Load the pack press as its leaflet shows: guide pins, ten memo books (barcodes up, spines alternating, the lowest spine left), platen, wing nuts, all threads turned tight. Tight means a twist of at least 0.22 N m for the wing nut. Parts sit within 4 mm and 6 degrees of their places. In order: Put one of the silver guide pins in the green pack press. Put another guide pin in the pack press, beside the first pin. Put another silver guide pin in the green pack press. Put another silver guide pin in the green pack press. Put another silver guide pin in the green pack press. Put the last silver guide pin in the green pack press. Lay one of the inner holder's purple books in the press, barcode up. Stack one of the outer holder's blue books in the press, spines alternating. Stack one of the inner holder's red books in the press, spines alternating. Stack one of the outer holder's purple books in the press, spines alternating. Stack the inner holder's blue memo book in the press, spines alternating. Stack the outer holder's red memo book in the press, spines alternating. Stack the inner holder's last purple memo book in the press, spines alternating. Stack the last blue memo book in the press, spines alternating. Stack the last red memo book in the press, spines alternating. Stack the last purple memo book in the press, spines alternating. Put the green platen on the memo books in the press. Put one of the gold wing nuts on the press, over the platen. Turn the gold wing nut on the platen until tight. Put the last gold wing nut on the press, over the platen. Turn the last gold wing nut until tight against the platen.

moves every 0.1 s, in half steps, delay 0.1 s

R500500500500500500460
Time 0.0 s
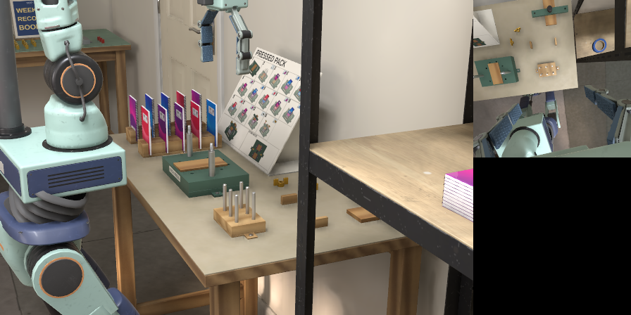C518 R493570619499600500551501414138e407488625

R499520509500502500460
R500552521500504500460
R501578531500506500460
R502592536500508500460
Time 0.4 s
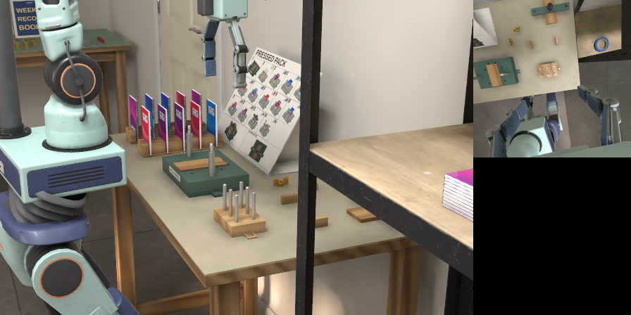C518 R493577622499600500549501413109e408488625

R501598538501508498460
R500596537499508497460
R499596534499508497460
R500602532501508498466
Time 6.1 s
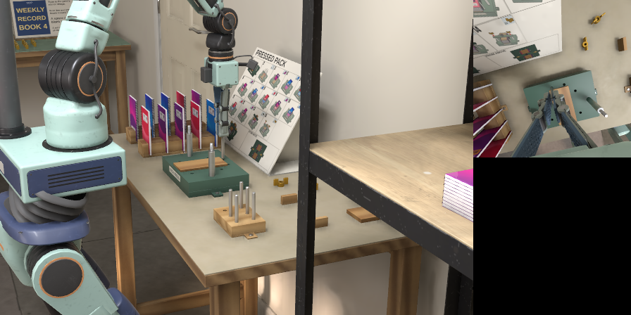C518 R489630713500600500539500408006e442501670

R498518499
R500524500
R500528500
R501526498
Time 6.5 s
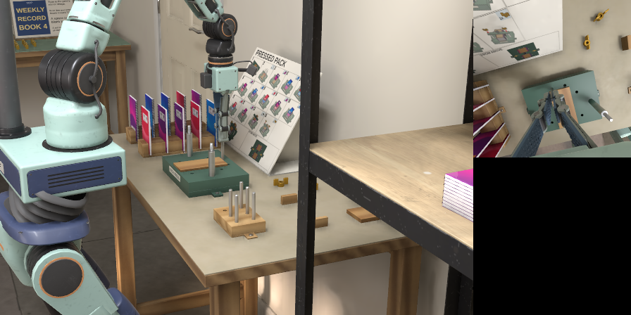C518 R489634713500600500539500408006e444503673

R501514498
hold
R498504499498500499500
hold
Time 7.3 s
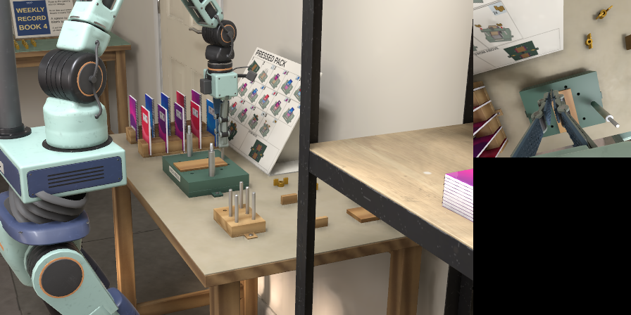C518 R489637713501600500539500408009e444503673

hold
R500492500
R500464500
R500432496
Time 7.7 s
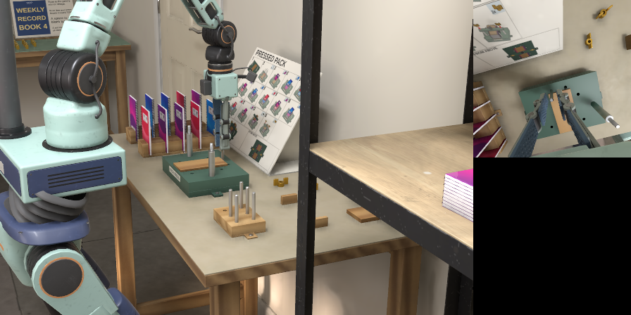C518 R489637713501600500539499408023e444503673

R504422472
R510432443
R514460416499500502500
R518486397
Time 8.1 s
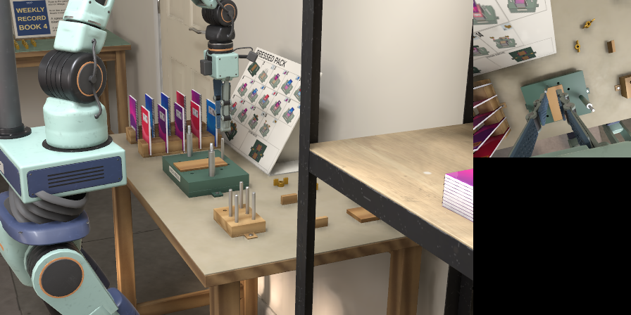C518 R491621705501600500539500408023e437495660

R521500392
R518500393
R517500390
R518500393
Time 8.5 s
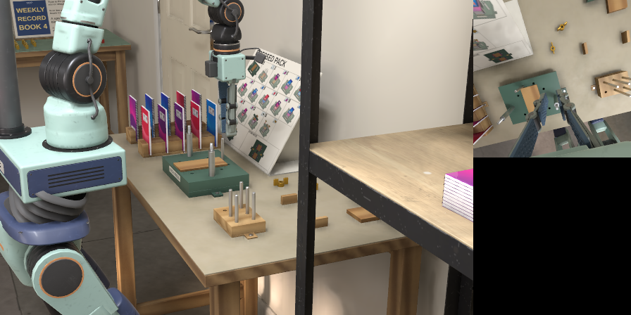C518 R494620684500600500539500408023e436492652

R519500395
R519500395
R518500393
R518504397499500502500
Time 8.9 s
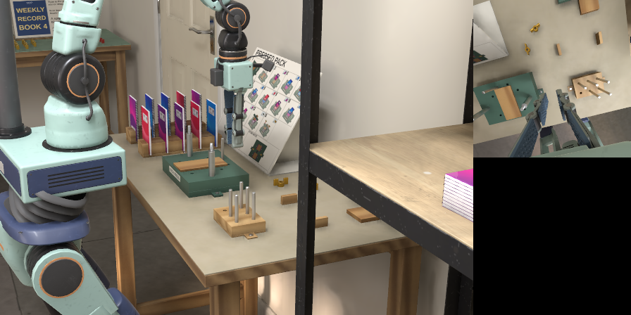C518 R499620661500600501539500408023e436491644

R516522412
R512544431e540512507
R507558460
R503564483
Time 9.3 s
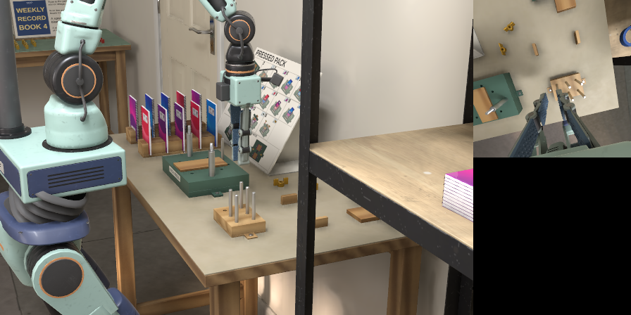C518 R502625641499600501539502408023e441492642

R500564496
R498554499498500499500
R498532499
hold
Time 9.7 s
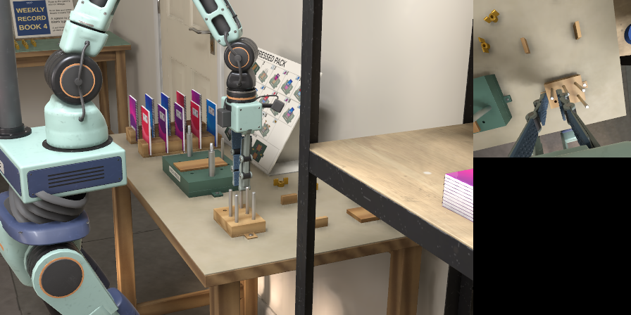C518 R502639639499600500539501408023e453497645

R500500500
hold
R500500500500500500476
R500500500
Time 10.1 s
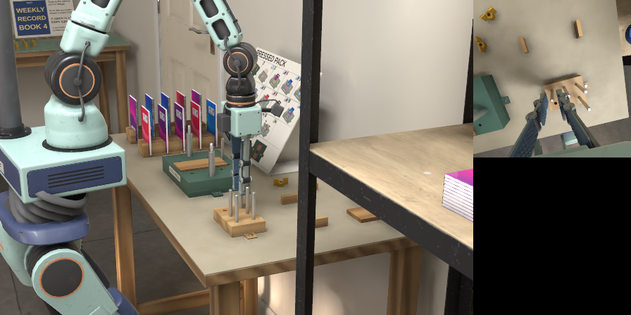C518 R502640639500600500539501408023e453497645

hold
hold
hold
hold
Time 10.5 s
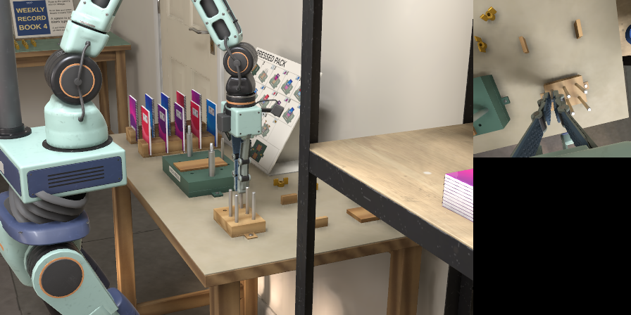C518 R502640639500600500539501408007e453497645

R500494500
R500466500
R501436505
R498420524
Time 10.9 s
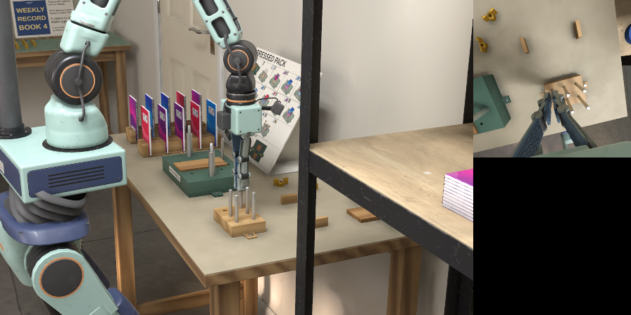C518 R502635639500600501539501408006e447494644

R495424545
R492450574
R487482594
R488498604
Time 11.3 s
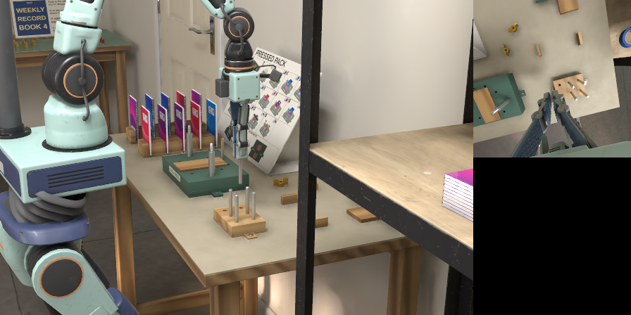C518 R501622649500600500539500408006e438491643

R487500603
R485500602
R486500605
R486502605
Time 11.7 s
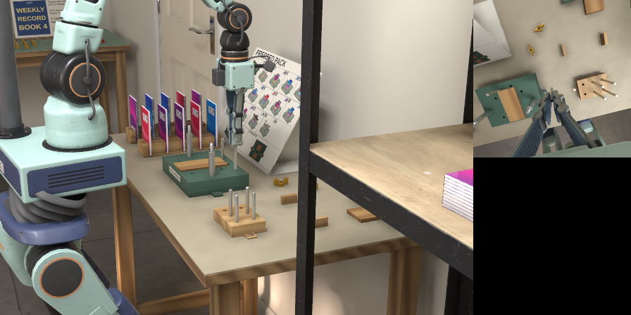C518 R498621671500600499539499408006e437492650

R486500605
R486502600
R487506594
R490524568
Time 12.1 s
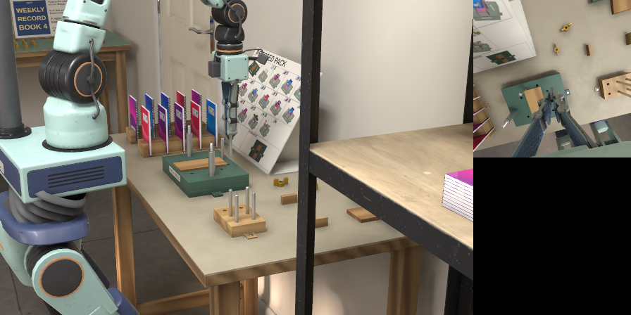C518 R494622697500600499539499408006e439496661

R495540536
R499532513
hold
hold
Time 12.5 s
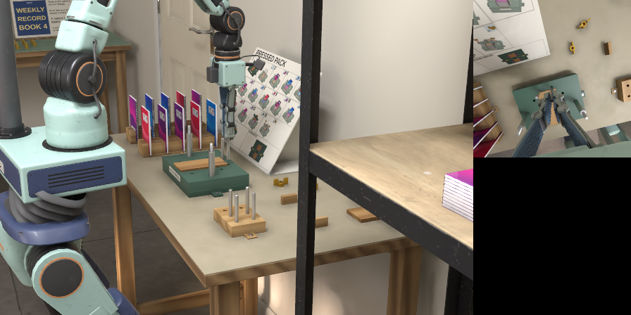C518 R494628704499600499539499408006e442499666

hold
R498504499
R497508501
R499510502499500497500
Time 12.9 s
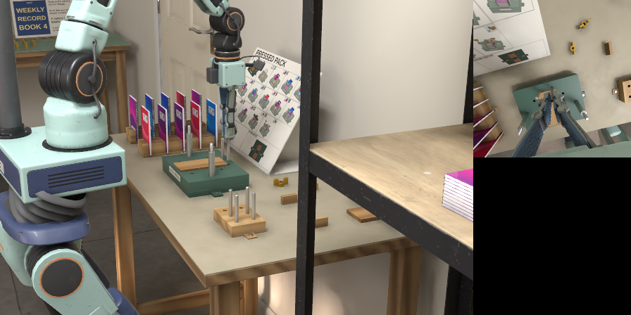C518 R493628704500600500539500408006e442499666

R500510500
R500512500500500500500
R500514500
R500518500
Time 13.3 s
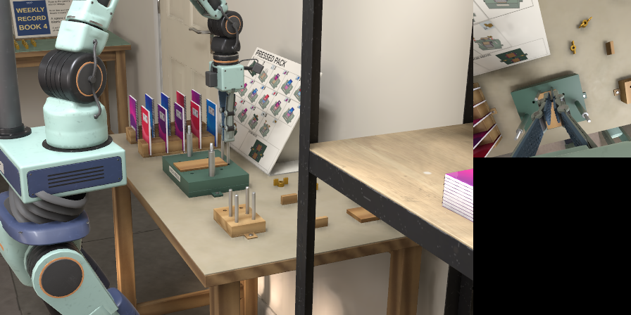C518 R493631704500600499539499408006e443500668

R500522500
R500526500
R501526498
R499516497
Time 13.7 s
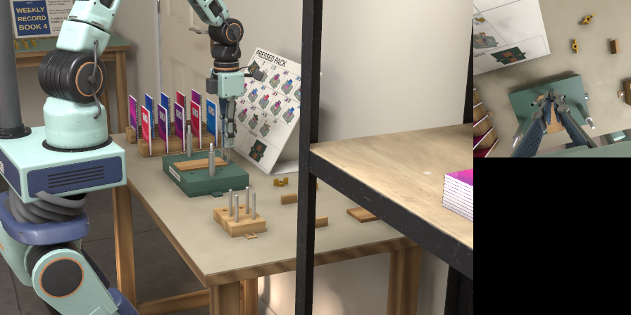C518 R493636704500600499539499408006e445502670

R498504499
hold
hold
R498502499499500502517
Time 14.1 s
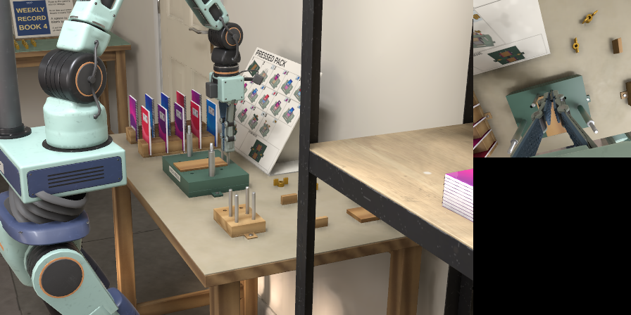C518 R493637704501600500539500408006e445502670

hold
hold
hold
R502482501
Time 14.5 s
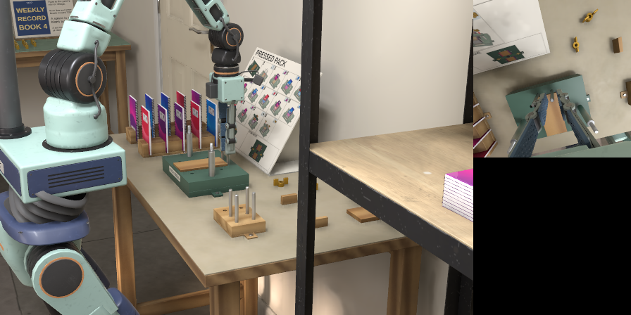C518 R493637704500600499539499408023e446502670

R502452501
R502430489
R500426468
R502440441500500500500
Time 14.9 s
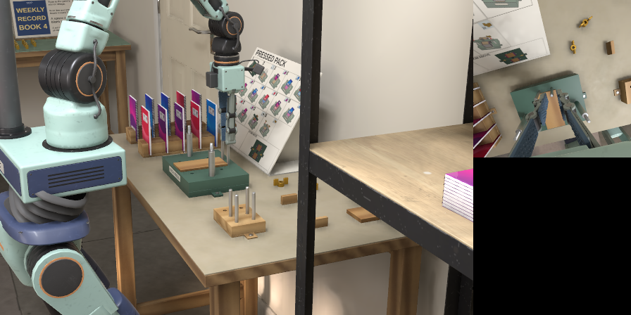C518 R493628703500600499539499408023e442499666

R504470417
R505492404
R505500399
R504500398
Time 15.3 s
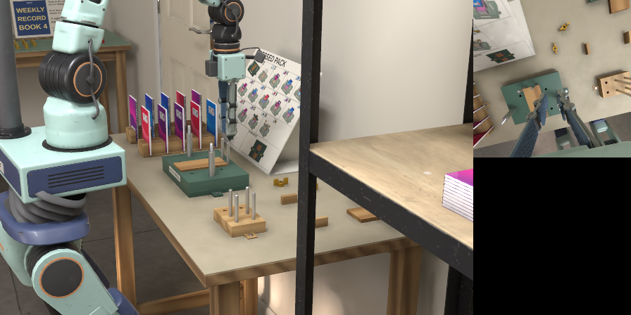C518 R494620687500600500539500408023e436493654

R503500403
R503500403
R505500399
R505500399
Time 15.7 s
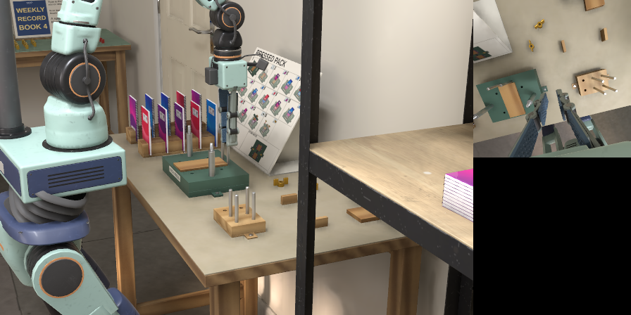C518 R495620665500600500539500408023e434490645

R504500401
R503500403499500502500
R505502404
R504516412
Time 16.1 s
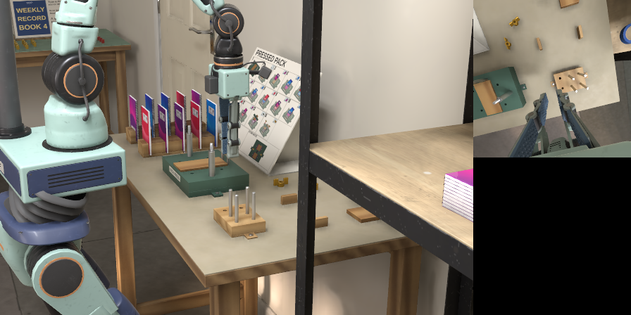C518 R496620643500600501539501408023e433490639

R502538432
R501554459e551516516
R499560481
R500560493
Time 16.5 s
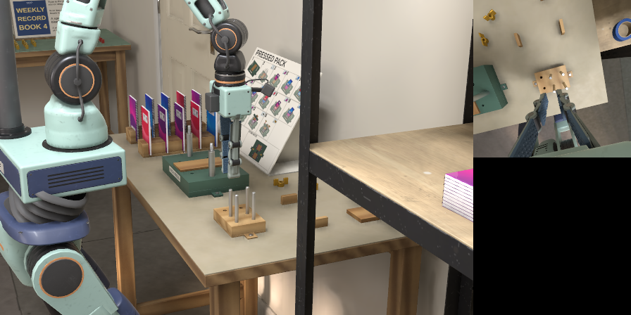C518 R496629628499600501539502408023e443493640

R499558497
R500542500498500499500
R500518500
hold
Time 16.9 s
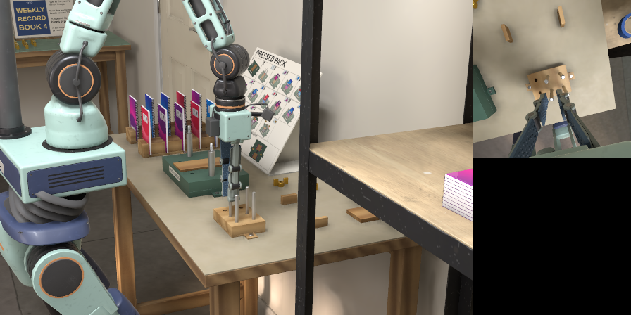C518 R497639627499600501539501408023e451496641

hold
hold
R499500502500500500476
hold
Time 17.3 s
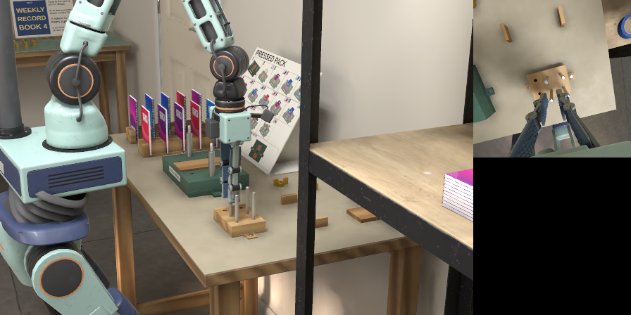C518 R497640627500600500539500408023e451496641

R500500500
hold
hold
hold
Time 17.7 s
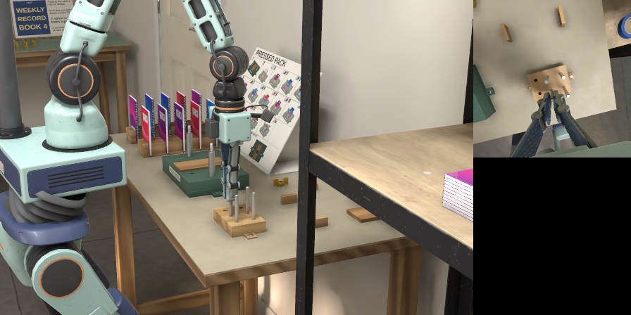C518 R496640627500600500539501408006e451496641

R500494500
R502464501
R501432505
R501418526
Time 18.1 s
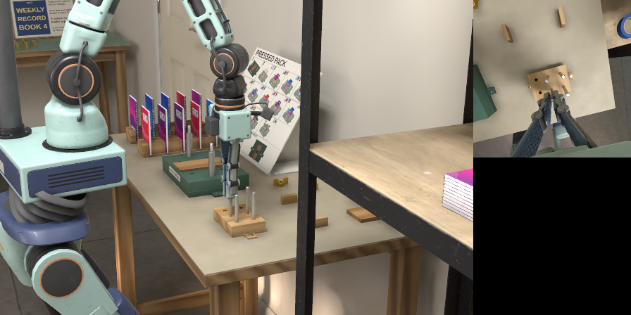C518 R497636627500600500539500408006e448495641

R502426552
R501452582
R499482601
R500498611
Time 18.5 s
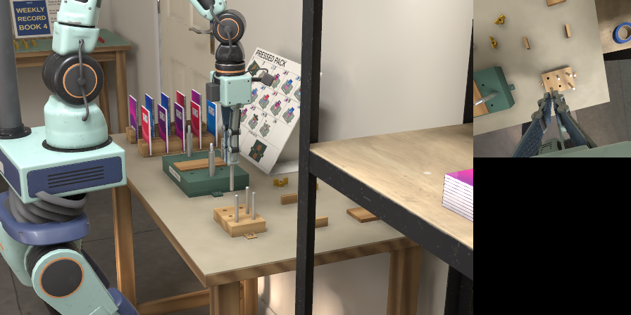C518 R497621638500600500539500408006e434490640

R499500610
R499500610
R498500607
R492502609
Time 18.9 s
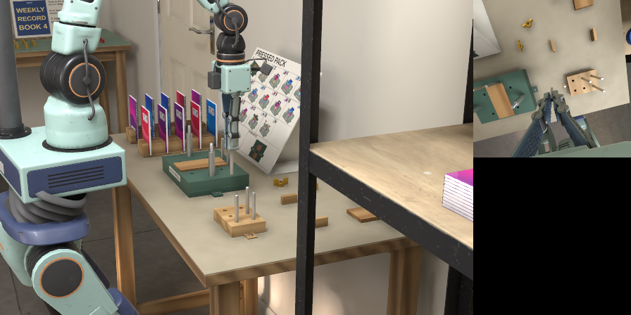C518 R496621661499600499539499408006e435491646

R487502610
R479500608
R469500602
R461500600
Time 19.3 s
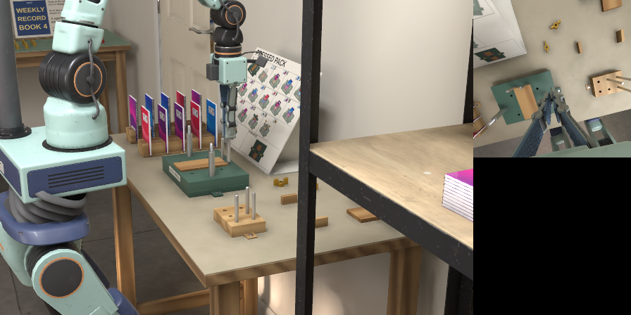C518 R494621685499600499539499408006e436493655

R457500602
R455500601
R458506593
R468524567
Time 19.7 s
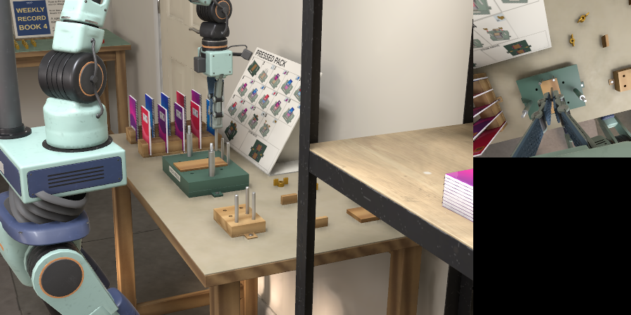C518 R484621707500600498539499408006e435495663

R483540537
R494532515
hold
hold
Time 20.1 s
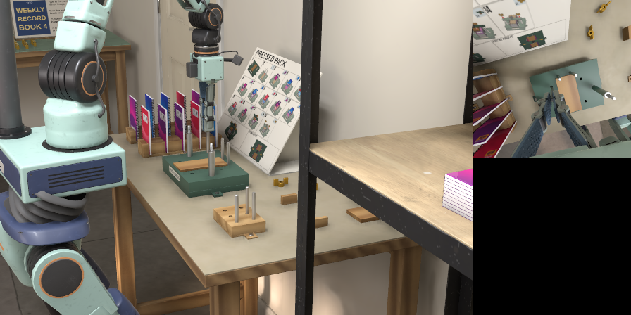C518 R480627717499600499539499408006e436499670

R500498500502500501500
hold
hold
R500504500499500497500
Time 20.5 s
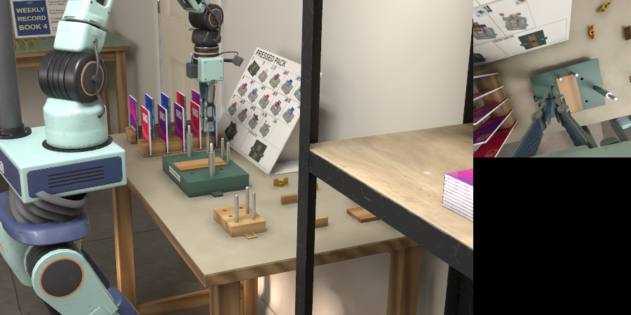C518 R480627717499600500539500408006e436499670

R500510500500500496500
R500512500
R501510498
R500510500
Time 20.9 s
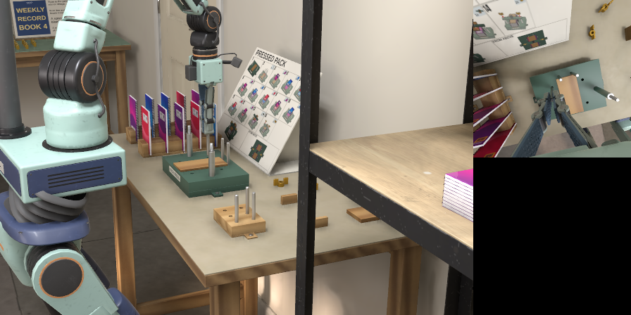C518 R480629718501600500539499408006e436499671

R498514499
R498520499
R500524500
R500526500
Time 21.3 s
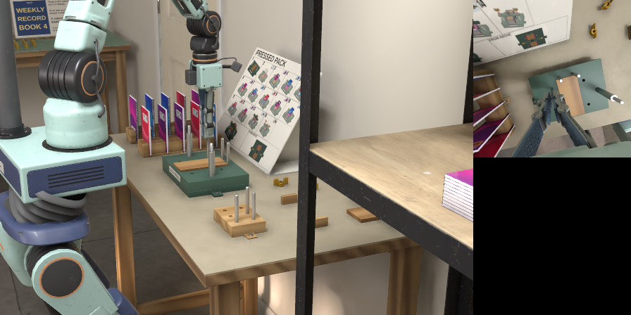C518 R480632717501600500539499408006e437500672

R501524498
R500514500
hold
hold
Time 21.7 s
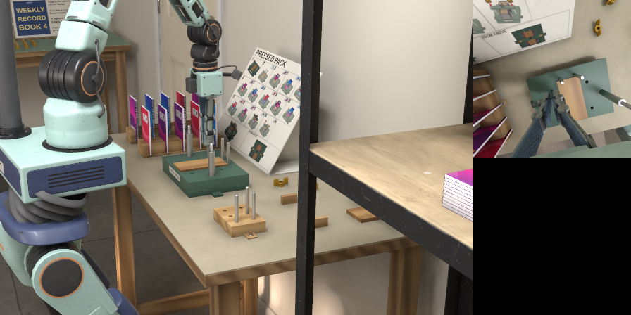C518 R480637717501600500539500408006e439502675

R500502500500500500517
hold
hold
hold
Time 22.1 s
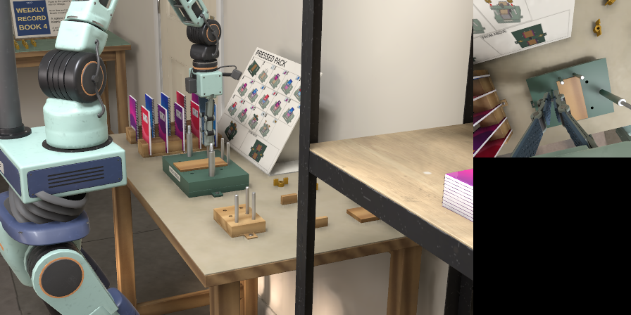C518 R480637717501600500539500408012e438502675

hold
hold
R500484500
R500452500
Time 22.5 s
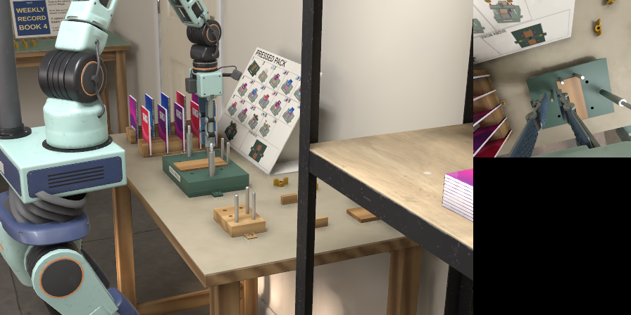C518 R480637717501600500539500408023e439502675

R503430488
R510426467
R519442439
R525472417
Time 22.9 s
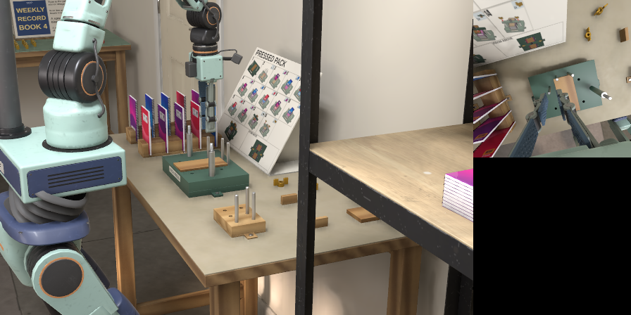C518 R481624714501600500539500408023e434496666

R529494406
R531500402
R529500401
R528500403
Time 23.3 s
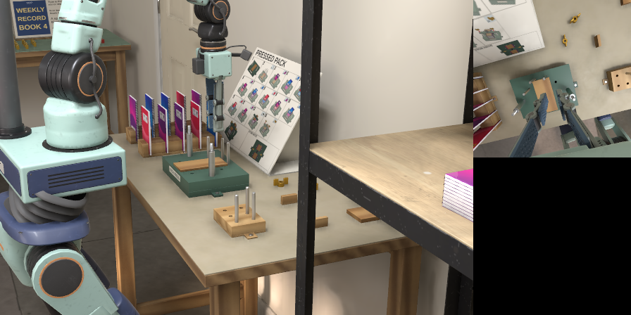C518 R487620695501600501539500408023e433492655

R528500403499500502500
R530500404
R530500404
R529500401
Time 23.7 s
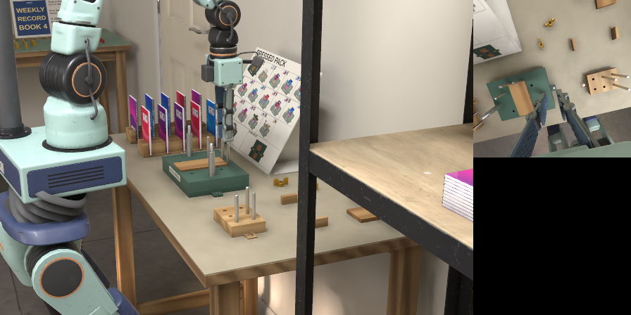C518 R493620673500600501539501408023e433491648

R529500401
R530500404
R530500404497500501500e519504495
R528502403
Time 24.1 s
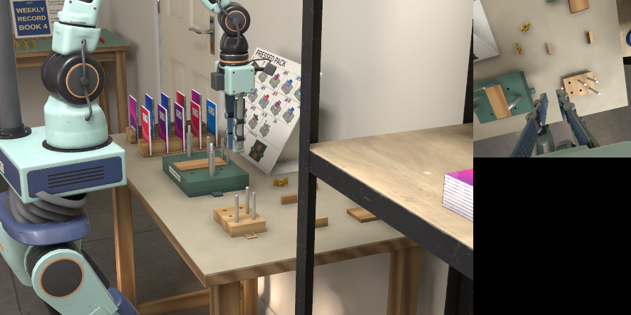C518 R499620652500600502539501408023e436491643

R526516416
R519538435
R512554459
R507560481
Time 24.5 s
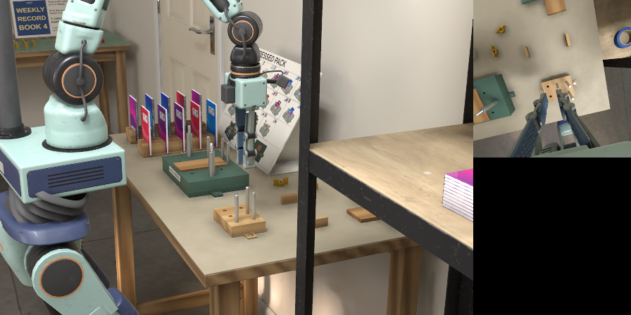C518 R505626633499600502539502408023e447494643

R501560494
R498556499
R498542499
R498520499
